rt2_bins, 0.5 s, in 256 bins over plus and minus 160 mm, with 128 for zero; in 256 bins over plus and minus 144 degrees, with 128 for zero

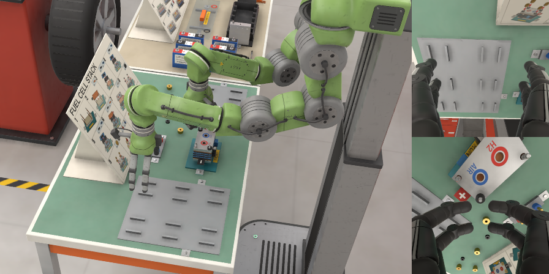R 399 2 86, 0 1 -100, 70 72 0, 22, tips 18 -19 131, 18 19 131, -18 18 131, -18 -19 131. L 507 271 121, 0 0 -100, 0 -100 0, 126, tips 18 74 147, 18 -74 147, -18 -74 147, -18 74 146. Base. Camera 213 1382 1296, 8 -73 -67, -99 -15 5

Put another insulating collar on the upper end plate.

0 168 66 135 128 128 166 209 128 128 128 128 128 128 128 128 128 128 128 128 128 128 128 128 128 128 0 128 128 128 128 128 128 128 128 128 128 128 128 128 128 128
